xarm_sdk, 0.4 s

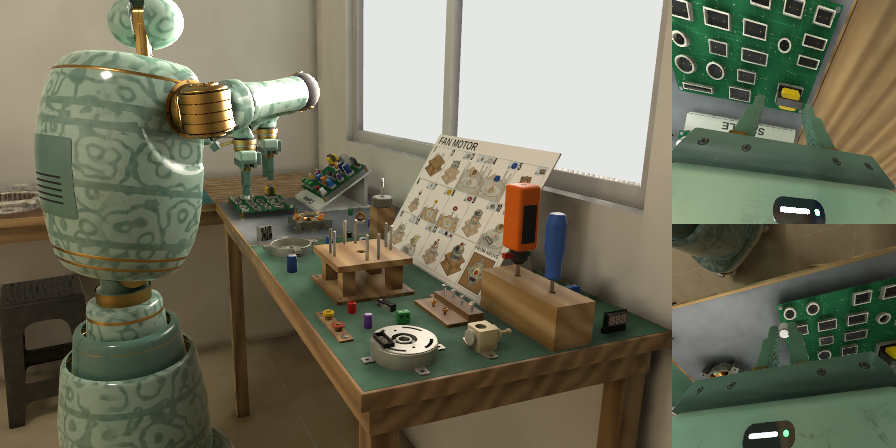R 446 68 81, -1 0 -100, 49 87 -1, 13. L 627 172 96, 1 1 -100, 48 87 1, 52. Base. Camera -627 -1227 389, 73 64 -24, 66 -75 -1
right.set_servo_cartesian([446.2, 68.1, 81.4, -179.5, -0.4, 150.9])
right.set_gripper_position(101)
left.set_servo_cartesian([627.1, 172.0, 96.0, 179.3, 0.0, 151.0])
left.set_gripper_position(403)
base.move(0.0, 0.0, 0.0)

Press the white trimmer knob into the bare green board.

right.set_servo_cartesian([444.5, 81.9, 65.5, -179.8, -0.4, 151.2])
right.set_gripper_position(0)
left.set_servo_cartesian([584.0, 150.6, 119.7, 179.5, -0.2, 151.0])
